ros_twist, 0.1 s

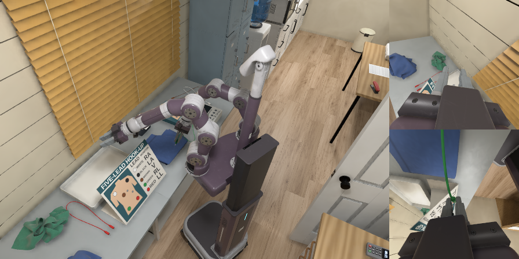R 393 82 982, -9 51 -85, -79 -56 -26, 11. L 354 545 1302, 37 81 -45, 93 -36 12, 28. Base. Camera -571 760 2253, 54 -46 -70, -62 -78 4

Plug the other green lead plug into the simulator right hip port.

right_twist: {linear: {x: 0.209, y: -0.151, z: 0.030}, angular: {x: -0.53, y: -0.70, z: 0.19}}
right_gripper: {position: 0.000}
left_twist: {linear: {x: 0.000, y: 0.000, z: 0.000}, angular: {x: 0.00, y: 0.00, z: 0.00}}
left_gripper: {position: 0.028}
cmd_vel: {linear: {x: 0.000, y: 0.000}, angular: {z: 0.00}}
